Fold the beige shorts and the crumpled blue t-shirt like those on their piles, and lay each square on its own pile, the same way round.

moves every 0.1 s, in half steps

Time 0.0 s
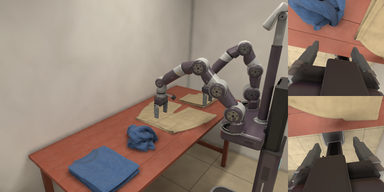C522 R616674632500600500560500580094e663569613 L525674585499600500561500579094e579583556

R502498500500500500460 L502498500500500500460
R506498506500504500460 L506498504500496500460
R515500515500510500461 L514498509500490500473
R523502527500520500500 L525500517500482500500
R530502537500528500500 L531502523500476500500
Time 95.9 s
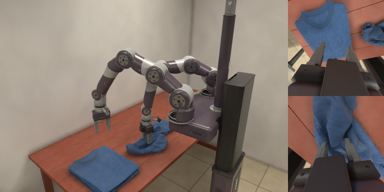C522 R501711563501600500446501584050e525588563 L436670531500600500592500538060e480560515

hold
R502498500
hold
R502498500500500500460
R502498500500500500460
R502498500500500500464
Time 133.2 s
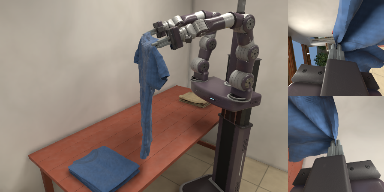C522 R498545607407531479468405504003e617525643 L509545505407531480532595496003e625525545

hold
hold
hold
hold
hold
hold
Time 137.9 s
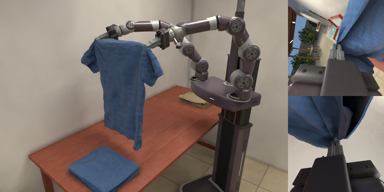C522 R423552606408532476488420441003e546542629 L501552537416531455511590543003e619529552

R494534498514500499500 L509536516510496500500
R504546502510500496500 L510548510508498496500
R510554504508502492500 L510556506506500492500
R510560508508504490500 L510560506506500490500
R512560511508502490500 L510560506506500492500
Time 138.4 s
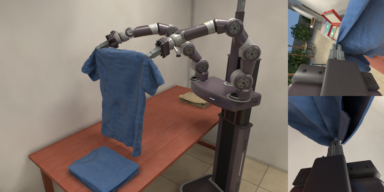C522 R424567607410539480482426435003e545543628 L503567539419539456515586549003e617531553

R515556517506502492500 L514558511508502492500
R521554521506504490500 L521554519510502492500
R527552525508504490500 L527550525510502492500e504498504
R529546531508502492500 L531546529508502492500e504492504
R531544535506502492500e504496506 L533546533508502494500e504490506
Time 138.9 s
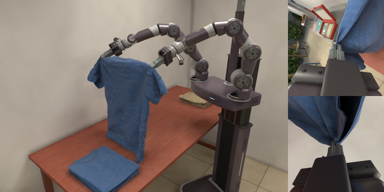C522 R429582613414548484475432431003e547540630 L508582546422549461523580555003e618531554

R534542537506502490500 L533542533508502494500e506494506
R534540537506502490500 L533540535508504492500e506496504
R534536537506504492500 L534538537508502494500e506494506
R536536539508504492500 L535536535508502494500e506496506
R538536538508502492500 L537536534508502494500e506496506
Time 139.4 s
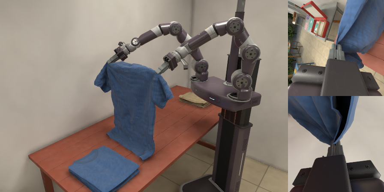C522 R438593624418556489467439428003e551538633 L517593556424556467529575560003e620530556

R538538538506502492500 L538538536508502494500e504494508
R536538541506502492500 L536538537508502492500e498494508
R534538539506502492500 L533538535508502492500
R534540539506504492500 L533540535508502494500
R534542537506502490500 L533542533508502494500
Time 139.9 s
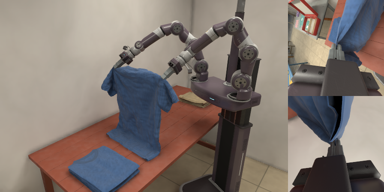C522 R447604634422563494461445426003e555538636 L526605567427563472534568564003e620529558

R533542535504502490500 L533540533508502492500
R533542535504502492500 L533542533508502492500
R533542535504502492500 L533542533508502492500
R533542535504502490500 L533542533508502492500
R533542535504502490500 L533542531506502492500
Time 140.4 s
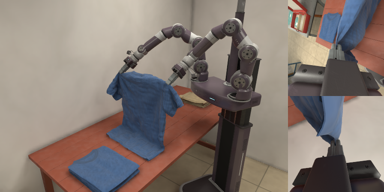C522 R455617644429570497455451425003e557542639 L534617576432570478540561568003e619531561

R533542533504500490500 L533542531506502492500
R533542535504500490500e514534511 L533542533508502492500e496502508
R531542533504502492500 L533540533508502492500
R531540535504502492500 L533542533506502492500
R533540533506502490500 L533542533506502492500
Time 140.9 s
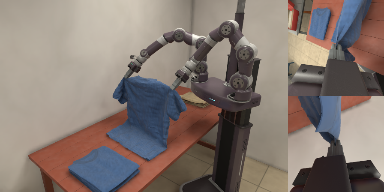C522 R463629654435576499451457424003e561550642 L543629586437576483546554571003e617534566

R533542533506502490500 L533542531508502492500
R527534529504502492500 L527534525508502492500
R521524521 L521526519
R514514511502500498500 L514514511502500498500
L508504504502500498500
